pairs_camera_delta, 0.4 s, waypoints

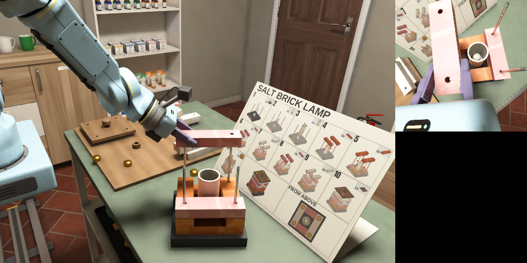R -16 21 689, 78 55 30, 3 45 -89, 40. Base. Camera 544, 2 -89 -46

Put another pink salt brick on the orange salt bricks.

position x=-1 y=+52 z=+27 rotation rx=+0.4 ry=+0.0 rz=+0.1 grip=-10 | base forward=+0 left=+0 turn_left=+0.0
